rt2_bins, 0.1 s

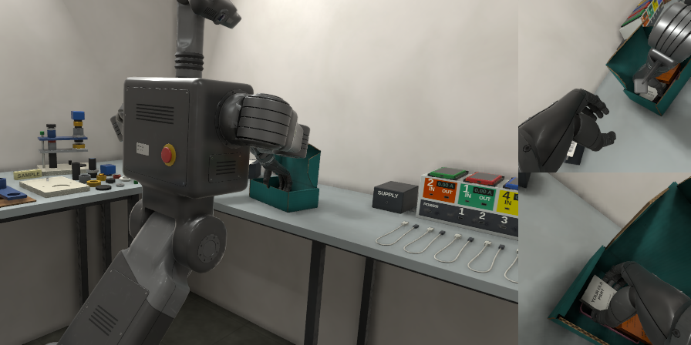R 559 184 27, 0 0 -100, 99 -17 0, 54, tips 15 12 125, 21 81 125, 4 80 125, -13 80 122, -27 76 109. L 534 369 178, 14 -12 -98, -81 55 -18, 36, tips 15 -21 125, 21 -72 126, 4 -72 126, -13 -72 122, -27 -74 109. Base. Camera -603 -760 395, 74 65 -19, 67 -74 5

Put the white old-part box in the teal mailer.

0 128 128 130 128 128 128 108 128 128 128 128 129 128 128 129 128 128 129 128 128 129 128 143 116 130 125 129 127 149 128 128 128 128 128 128 128 128 128 128 128 128 128 128 128 128 128 128
